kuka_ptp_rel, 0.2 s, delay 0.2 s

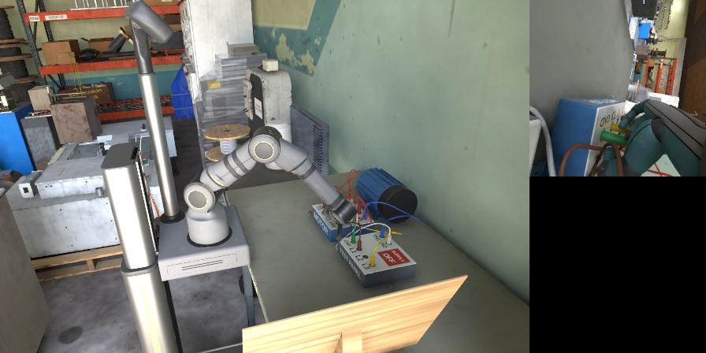R joints 25 45 5 95 -119 -70 -17, 518 4 70, 62 41 -67, -51 86 5, 21, tips 14 16 91, 14 63 91, 6 37 60. Torso joints 585. Base. Camera 39 -1062 764, 18 89 -41, 97 -23 -6

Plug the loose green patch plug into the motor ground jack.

PTP_REL {A1 1.07, A2 -4.03, A3 -0.65, A4 2.88, A5 -0.73, A6 -1.78, A7 0.37}
GRIP(23.4)
